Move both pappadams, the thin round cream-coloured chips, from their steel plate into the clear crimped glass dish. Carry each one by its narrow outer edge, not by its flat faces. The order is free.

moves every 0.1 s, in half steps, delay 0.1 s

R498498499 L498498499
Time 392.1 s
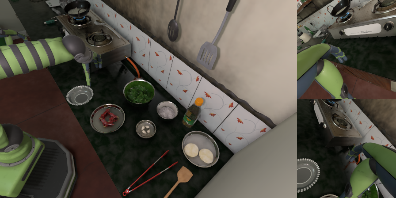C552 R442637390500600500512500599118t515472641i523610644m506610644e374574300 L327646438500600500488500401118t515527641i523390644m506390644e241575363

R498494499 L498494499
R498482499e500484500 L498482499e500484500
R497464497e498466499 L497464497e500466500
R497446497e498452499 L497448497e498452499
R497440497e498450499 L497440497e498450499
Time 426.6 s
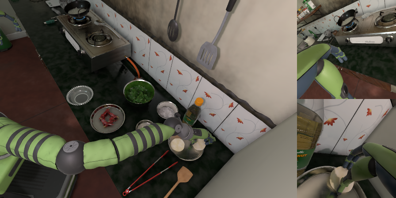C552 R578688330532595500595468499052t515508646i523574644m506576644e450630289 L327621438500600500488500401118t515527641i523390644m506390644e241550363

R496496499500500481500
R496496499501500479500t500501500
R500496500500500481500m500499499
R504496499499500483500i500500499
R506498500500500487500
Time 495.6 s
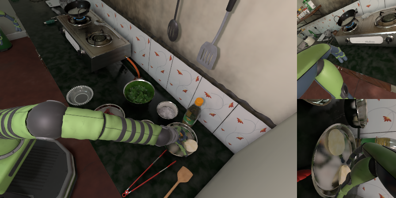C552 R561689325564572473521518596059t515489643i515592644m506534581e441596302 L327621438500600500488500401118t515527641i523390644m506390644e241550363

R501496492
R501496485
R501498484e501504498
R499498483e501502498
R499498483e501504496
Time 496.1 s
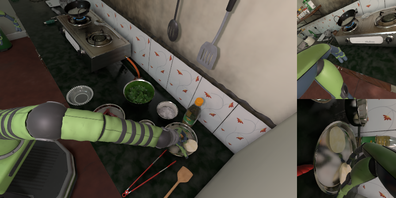C552 R561689323564572473521518596060t515489643i515593644m506534581e441596301 L327621438500600500488500401118t515527641i523390644m506390644e241550363

R499496483i500499500e500502494
R499498485e500504494
R498498487e500502494
R499498491e501504496
R498496493e501502498
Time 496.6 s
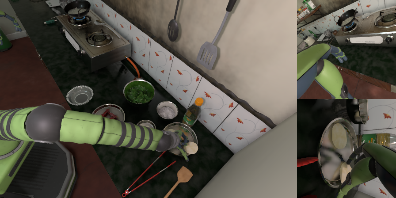C552 R561689320564572473521518596059t515489643i515593644m506534581e441596300 L327621438500600500488500401118t515527641i523390644m506390644e241550363

Re500502500
hold
hold
R499498497t500498501i501503500
R500498494t500497502
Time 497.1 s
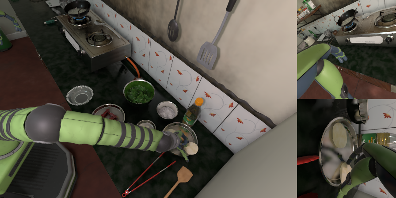C552 R561689319564572473521518596060t515489643i515593644m506534581e440596299 L327621438500600500488500401118t515527641i523390644m506390644e241550363

R501498492t500497502i500502500
R499498491
R499498491
hold
R499496496
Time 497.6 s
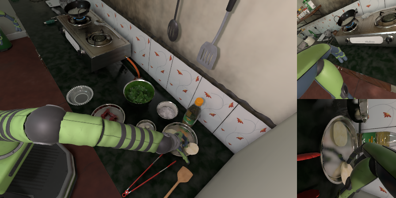C552 R562689318564572473521518596064t515486645i515595643m506534581e440597299 L327621438500600500488500401118t515527641i523390644m506390644e241550363

Ri500500501
hold
hold
hold
Ri501500499
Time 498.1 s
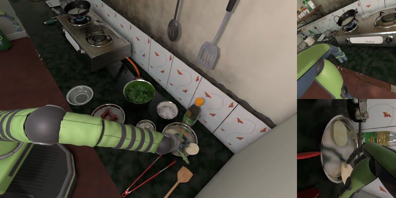C552 R562689318564572473521518596064t515486645i515595644m506534581e440597299 L327621438500600500488500401118t515527641i523390644m506390644e241550363

R500498500
R503498505
R506498508501500498500
R508500509504500495500
R507502504506500494500
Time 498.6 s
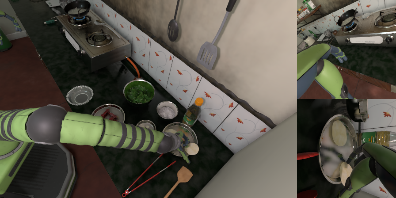C552 R563689319564572473521517596064t515485645i516595643m506534581e441598299 L327621438500600500488500401118t515527641i523390644m506390644e241550363

R508504501509500492500
R509502499509500492500i499500500
R511502499509500490500
R511502499508500490500
R509504497509500490500
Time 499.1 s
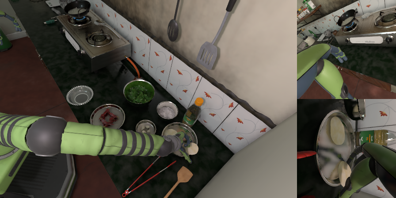C552 R566690319569569478522509597064t515485645i515595643m506534581e442602292 L327621438500600500488500401118t515527641i523390644m506390644e241550363

R510504495509500492500
R511504493509502492500
R510502495507500492500
R504500493506500494500
R501498496503500497500
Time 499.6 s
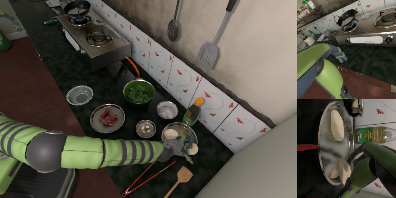C552 R568691319572566482523502597064t515486645i515595643m506534581e442607286 L327621438500600500488500401118t515527641i523390644m506390644e241550363

hold
hold
hold
R496498501500494500500
R495500503500490500500
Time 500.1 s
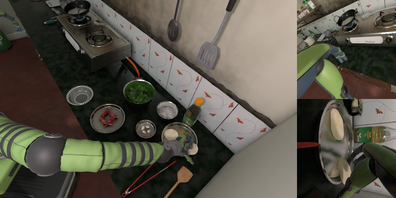C552 R569691319573566482523501597064t515486645i515595643m506534581e442609284 L327621438500600500488500401118t515527641i523390644m506390644e241550363

R495500503
hold
hold
R498496499
hold
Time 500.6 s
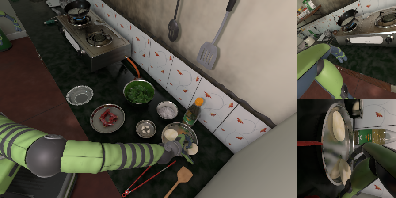C552 R568691319574566485518501598064t515486645i515595643m506534581e442609283 L327621438500600500488500401118t515527641i523390644m506390644e241550363

Rt500501499i500496500
Rt500505498i500495501
hold
hold
hold
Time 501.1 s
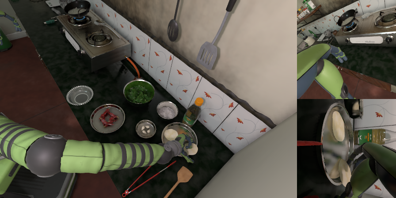C552 R568691319574566485519501598057t515490644i515591644m506534581e442609283 L327621438500600500488500401118t515527641i523390644m506390644e241550363

hold
Rt500502500
Rt500502501i500496499m500500498
Rm500500496
Rm500500496
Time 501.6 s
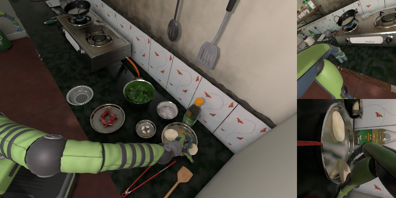C552 R568691319574566485519501598056t515490644i515589644m506534580e442609283 L327621438500600500488500401118t515527641i523390644m506390644e241550363

Rt500503500i500497500m500500496
Rm500500496
hold
hold
R498494499
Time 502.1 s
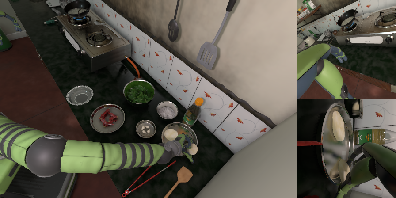C552 R568691319574566485519502598055t515491644i515588644m506534573e442609283 L327621438500600500488500401118t515527641i523390644m506390644e241550363

R498492499
R498488499
R498486499
R498482499
R498478499
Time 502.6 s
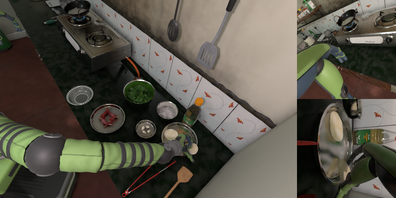C552 R568689319574566485519502598055t515491644i515588644m506534573e441608284 L327621438500600500488500401118t515527641i523390644m506390644e241550363

R498478499
R498478499
hold
R498492499
hold
